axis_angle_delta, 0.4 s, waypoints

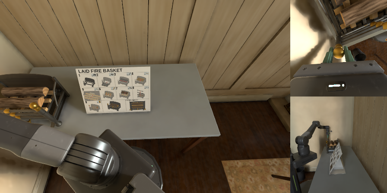R 770 244 226, 0 0 -100, -94 -34 0, 33. Base. Camera -122 -54 810, 34 -43 -83, -78 -62 0

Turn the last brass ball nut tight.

position: -0.1 0.1 0.1; rotation: -0.03 0.02 -1.00 2.7; gripper: 4.8
base: 0.0 0.0 0.0
